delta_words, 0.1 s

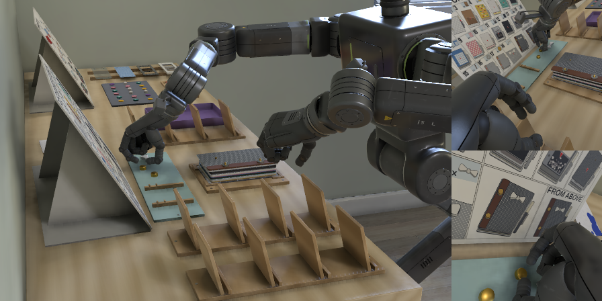R -191 524 1395, 0 100 0, -95 0 32, 9, tips 18 30 106, 18 64 108, 7 44 74, -10 40 66, -21 39 60. L 112 400 1106, 5 87 49, 91 15 -38, 26, tips 15 -26 124, 24 -67 125, 6 -68 125, -10 -41 66, -21 -39 59. Base. Camera 531, 0 33 94, 100 0 0

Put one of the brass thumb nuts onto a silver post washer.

R down 13 tipaway 0 close 3t500501500i500495500m500500500r500501499l500500500 L right 0 close 1t500500500i500500500m500500500r500500499l499500499 B500500500
